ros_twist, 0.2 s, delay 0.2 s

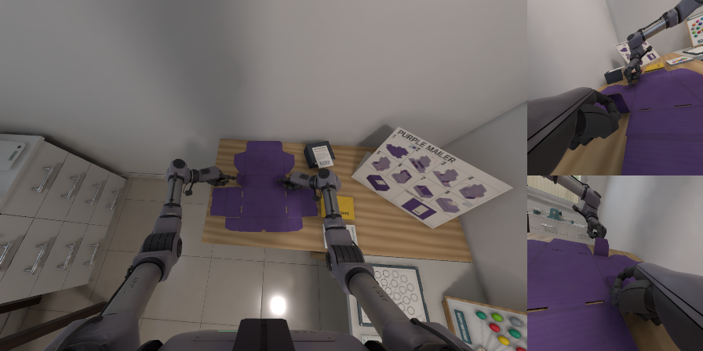R 480 -121 -2, -15 40 -90, 59 77 24, 0, tips 33 78 95, 26 109 121, 5 40 64, -11 37 59, -27 36 54. L 494 196 26, -14 -43 -89, -47 82 -32, 0, tips 33 -78 95, 27 -115 120, 5 -41 64, -11 -38 59, -27 -36 54. Base. Head 0 69. Camera 216 0 856, 36 0 -93, 0 -100 0

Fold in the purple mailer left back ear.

right_twist: {linear: {x: 0.000, y: 0.000, z: 0.000}, angular: {x: 0.00, y: 0.00, z: 0.00}}
right_gripper: {position: 0.000}
right_thumb: {thumb_x: 0.000, thumb_y: 0.000, thumb_z: 0.000}
right_index: {index_x: 0.000, index_y: 0.000, index_z: 0.000}
right_middle: {middle_x: 0.000, middle_y: 0.000, middle_z: 0.000}
right_ring: {ring_x: 0.000, ring_y: 0.000, ring_z: 0.000}
right_little: {little_x: 0.000, little_y: 0.000, little_z: 0.000}
left_twist: {linear: {x: -0.003, y: -0.111, z: -0.027}, angular: {x: 0.03, y: 0.00, z: 0.00}}
left_gripper: {position: 0.000}
left_thumb: {thumb_x: 0.000, thumb_y: 0.000, thumb_z: 0.000}
left_index: {index_x: 0.000, index_y: 0.006, index_z: 0.001}
left_middle: {middle_x: 0.000, middle_y: 0.000, middle_z: 0.000}
left_ring: {ring_x: 0.000, ring_y: 0.000, ring_z: 0.000}
left_little: {little_x: 0.000, little_y: 0.000, little_z: 0.000}
cmd_vel: {linear: {x: 0.000, y: 0.000}, angular: {z: 0.00}}
head: {pan: 0.00, tilt: 0.00}
